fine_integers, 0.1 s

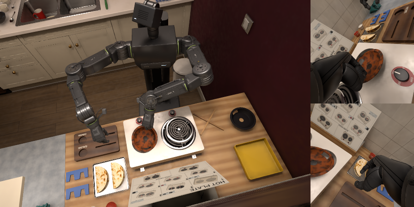R 601 -288 1061, -12 19 -97, 98 20 -9, 14, tips 13 21 104, 13 58 105, 5 37 63, -8 34 56, -18 33 50. L 518 -76 996, -6 2 -100, -94 34 6, 0, tips 18 -37 68, 15 -39 104, 5 -37 62, -8 -34 55, -19 -32 51. Base. Camera 968 10 2030, -50 -3 -87, 5 100 -6
60107,-28800,106126,-18628,-22533,-944,1359,1271,2089,10438,1304,5764,10497,511,3651,6253,-794,3414,5557,-1799,3290,5035,51789,-7624,99565,17863,-25392,-799,0,1802,-3661,6755,1454,-3950,10438,496,-3687,6215,-839,-3389,5527,-1904,-3226,5054,0,0,0

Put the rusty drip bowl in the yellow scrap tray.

60086,-28785,106144,-18632,-22535,-944,1326,1286,2096,10439,1283,5789,10499,506,3649,6259,-794,3414,5564,-1742,3288,4958,51781,-7624,99557,17855,-25382,-808,0,1802,-3761,6955,1454,-4250,10538,494,-3658,6275,-852,-3363,5600,-1900,-3227,5046,-1,-1,-2
